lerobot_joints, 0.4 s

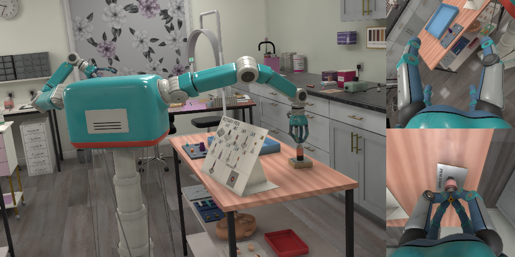R joints 45 106 -99 62 -42 55 -124, 202 -796 122, 0 -1 -100, -29 -96 1, 8, tips 0 -10 121, 11 0 121, 0 11 122, -10 0 122. L joints 50 63 -5 113 -62 89 -101, 389 222 433, 9 -76 -64, -96 -23 14, 126, tips 0 73 123, 73 0 123, 0 -73 123, -73 0 123. Torso joints 532. Base. Camera -1762 -783 658, 95 24 -22, 22 -97 -9
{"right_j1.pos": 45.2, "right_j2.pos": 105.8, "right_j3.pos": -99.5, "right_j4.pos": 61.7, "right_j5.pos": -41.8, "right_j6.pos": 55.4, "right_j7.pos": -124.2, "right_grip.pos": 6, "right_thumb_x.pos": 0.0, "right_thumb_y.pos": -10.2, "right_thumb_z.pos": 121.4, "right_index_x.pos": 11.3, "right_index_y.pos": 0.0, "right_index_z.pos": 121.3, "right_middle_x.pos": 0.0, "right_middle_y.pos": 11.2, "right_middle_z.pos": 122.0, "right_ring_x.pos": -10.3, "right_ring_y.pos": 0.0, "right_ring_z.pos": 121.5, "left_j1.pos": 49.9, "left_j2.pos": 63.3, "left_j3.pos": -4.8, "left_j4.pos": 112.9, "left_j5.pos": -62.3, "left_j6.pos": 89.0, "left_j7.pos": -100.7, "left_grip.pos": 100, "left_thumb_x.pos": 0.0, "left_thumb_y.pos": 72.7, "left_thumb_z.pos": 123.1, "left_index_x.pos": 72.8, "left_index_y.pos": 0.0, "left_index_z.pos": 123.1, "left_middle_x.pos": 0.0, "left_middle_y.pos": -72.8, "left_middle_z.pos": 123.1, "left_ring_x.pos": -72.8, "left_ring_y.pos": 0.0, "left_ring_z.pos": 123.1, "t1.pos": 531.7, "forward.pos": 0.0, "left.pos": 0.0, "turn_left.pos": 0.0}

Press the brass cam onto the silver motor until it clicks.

{"right_j1.pos": 44.5, "right_j2.pos": 104.9, "right_j3.pos": -99.7, "right_j4.pos": 60.9, "right_j5.pos": -40.9, "right_j6.pos": 54.9, "right_j7.pos": -124.7, "right_grip.pos": 0, "right_thumb_x.pos": 0.0, "right_thumb_y.pos": 16.8, "right_thumb_z.pos": 99.4, "right_index_x.pos": -25.9, "right_index_y.pos": 0.0, "right_index_z.pos": 85.6, "right_middle_x.pos": 0.0, "right_middle_y.pos": -26.7, "right_middle_z.pos": 84.3, "right_ring_x.pos": 26.7, "right_ring_y.pos": 0.0, "right_ring_z.pos": 84.6, "left_j1.pos": 50.1, "left_j2.pos": 63.2, "left_j3.pos": -5.0, "left_j4.pos": 112.9, "left_j5.pos": -62.4, "left_j6.pos": 88.9, "left_j7.pos": -100.5, "left_grip.pos": 100, "left_thumb_x.pos": 0.0, "left_thumb_y.pos": 72.7, "left_thumb_z.pos": 123.1, "left_index_x.pos": 72.8, "left_index_y.pos": 0.0, "left_index_z.pos": 123.1, "left_middle_x.pos": 0.0, "left_middle_y.pos": -72.8, "left_middle_z.pos": 123.1, "left_ring_x.pos": -72.8, "left_ring_y.pos": 0.0, "left_ring_z.pos": 123.1, "t1.pos": 531.6, "forward.pos": -0.1, "left.pos": 0.0, "turn_left.pos": 0.0}
